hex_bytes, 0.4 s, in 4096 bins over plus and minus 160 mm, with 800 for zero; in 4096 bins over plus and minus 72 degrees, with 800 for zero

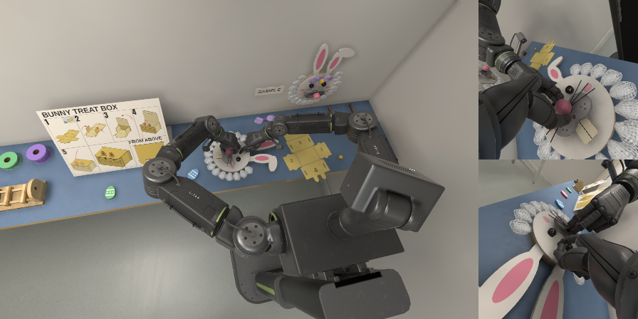R 121 996 494, -4 100 -1, -99 -4 -14, 0, tips 28 66 79, 24 92 102, 5 34 54, -9 31 49, -19 31 46. L 19 959 468, -2 100 0, -100 -2 4, 30, tips 14 -17 104, 20 -60 105, 5 -61 105, -8 -33 51, -18 -33 46. Base. Camera 1019, 6 91 41, 100 -7 0

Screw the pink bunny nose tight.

8048047FE800800800FFF80080080080080080080080080080080080080080080080F80B8047FC80F3C69A780080080080080080080D7FB8007F480382A805807813800800800
